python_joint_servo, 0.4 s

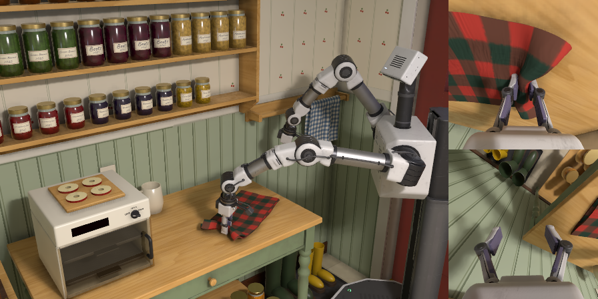R joints 148 -15 113 -3 -24 22, 544 -221 148, 21 -21 -96, 20 97 -17, 81. L joints 106 7 47 7 -55 -29, 742 296 23, 9 -12 -99, 33 94 -9, 18. Torso joints 607. Camera 482 1867 971, 15 -92 -36, -99 -16 -1
right.servo_j([2.592, -0.258, 1.972, -0.050, -0.423, 0.388])
right.gripper.move(0.081)
left.servo_j([1.858, 0.120, 0.820, 0.117, -0.964, -0.508])
left.gripper.move(0.018)
torso.move(0.607)

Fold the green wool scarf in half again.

left.servo_j([1.904, 0.122, 0.839, 0.109, -0.992, -0.501])
left.gripper.move(0.009)
